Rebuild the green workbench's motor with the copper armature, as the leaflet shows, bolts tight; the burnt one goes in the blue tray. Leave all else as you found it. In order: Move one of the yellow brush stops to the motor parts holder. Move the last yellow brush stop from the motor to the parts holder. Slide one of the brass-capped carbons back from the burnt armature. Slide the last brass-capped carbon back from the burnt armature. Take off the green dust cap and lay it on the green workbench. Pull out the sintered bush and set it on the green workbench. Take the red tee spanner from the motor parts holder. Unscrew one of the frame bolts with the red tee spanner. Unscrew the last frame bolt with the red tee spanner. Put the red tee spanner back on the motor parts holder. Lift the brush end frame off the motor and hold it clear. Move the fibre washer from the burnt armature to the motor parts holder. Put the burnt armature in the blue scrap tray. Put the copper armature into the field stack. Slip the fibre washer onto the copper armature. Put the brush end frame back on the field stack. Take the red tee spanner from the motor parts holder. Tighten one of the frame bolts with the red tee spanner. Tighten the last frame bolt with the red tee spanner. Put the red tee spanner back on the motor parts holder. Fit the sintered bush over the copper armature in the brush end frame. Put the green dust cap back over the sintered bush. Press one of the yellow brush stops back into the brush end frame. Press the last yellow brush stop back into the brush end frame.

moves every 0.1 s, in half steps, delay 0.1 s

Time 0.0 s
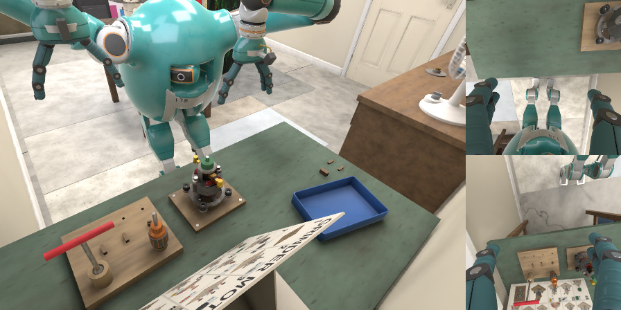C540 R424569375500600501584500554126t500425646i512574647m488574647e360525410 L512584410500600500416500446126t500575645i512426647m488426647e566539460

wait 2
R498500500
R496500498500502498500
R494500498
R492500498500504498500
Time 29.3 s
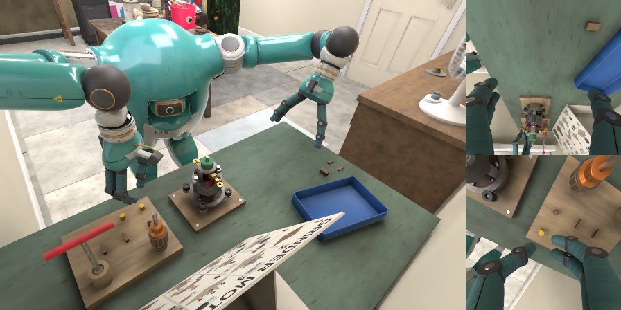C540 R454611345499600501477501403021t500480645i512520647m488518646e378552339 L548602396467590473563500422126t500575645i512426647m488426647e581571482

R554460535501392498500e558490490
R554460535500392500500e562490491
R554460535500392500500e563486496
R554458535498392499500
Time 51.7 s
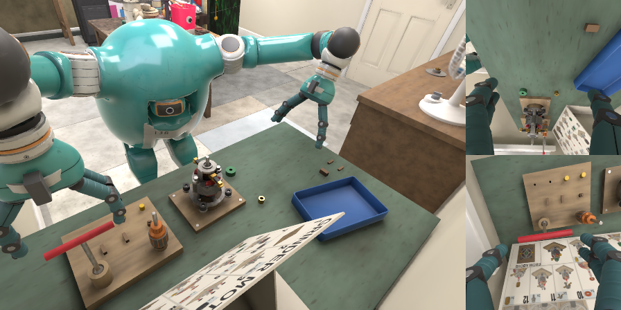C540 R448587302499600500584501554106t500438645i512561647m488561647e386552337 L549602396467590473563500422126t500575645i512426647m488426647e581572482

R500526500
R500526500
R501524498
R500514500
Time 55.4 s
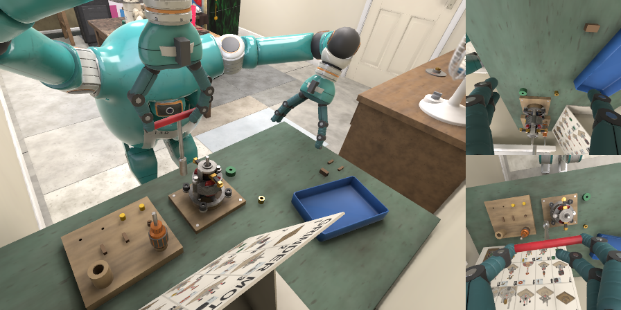C540 R481563345499600498583502556072t500452645i512558646m488525644e410533345 L549602396467590473563500422126t500575645i512426647m488426647e581572482

R519518525
R507520511500500500500
R501510503
hold
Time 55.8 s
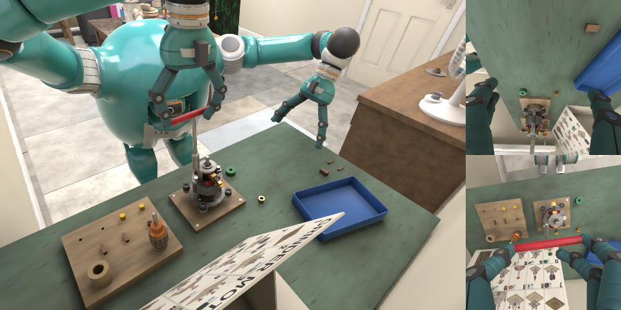C540 R484566350499600498582502557072t500452645i512558646m488525644e414532346 L549602396467590473563500422126t500575645i512426647m488426647e581572482

hold
R498502499498500499500
R496508499
R496516499498498499500
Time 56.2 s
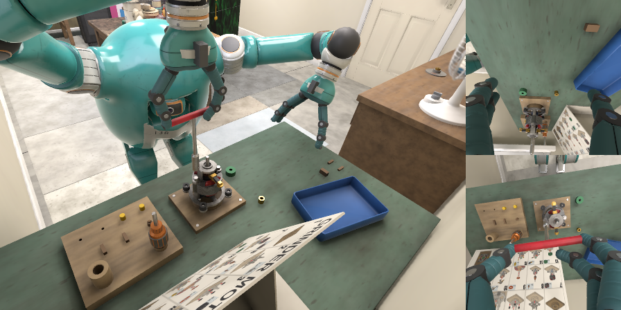C540 R484567350499600497582502557072t500452645i512558646m488525644e414533346 L549602396467590473563500422126t500575645i512426647m488426647e581572482

R498522499
R499522502
R501518503
hold
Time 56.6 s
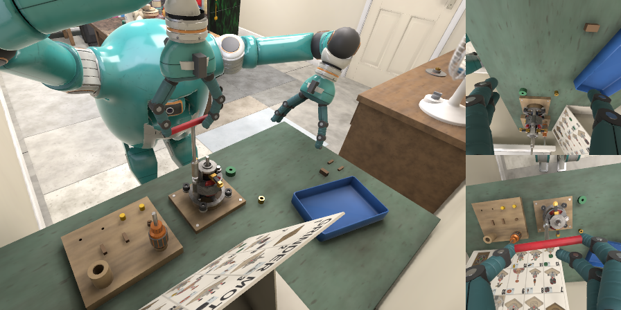C540 R484572350499600497582502557072t500452645i512558646m488525644e413534344 L549602396467590473563500422126t500575645i512426647m488426647e581572482

R502502501
hold
R500500500
hold
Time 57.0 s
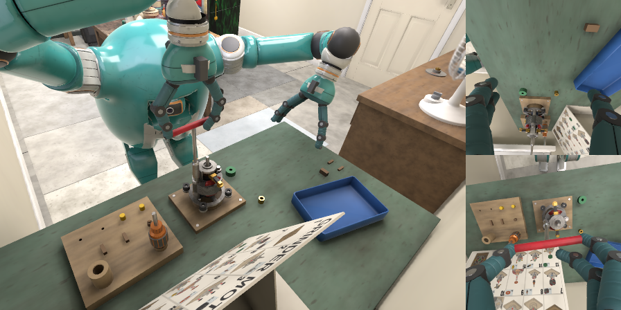C540 R484572350499600497582502557072t500452645i512558646m488525644e413535344 L549602396467590473563500422126t500575645i512426647m488426647e581572482

R500500500500502500500
R499502502
R499504502
R500504500
